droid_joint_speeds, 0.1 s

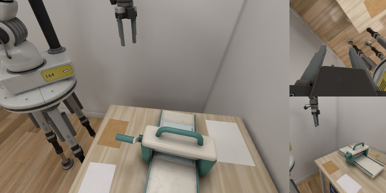R joints -63 20 2 104 -1 56 64, 221 411 331, 1 0 -100, 2 -100 0, 50. Torso joints 350. Camera 782 88 550, -61 45 -65, 60 80 -1

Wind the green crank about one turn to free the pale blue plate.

[0.36, -0.04, -0.04, 0.32, -0.14, -0.39, -0.78, 0.37, 0.000]
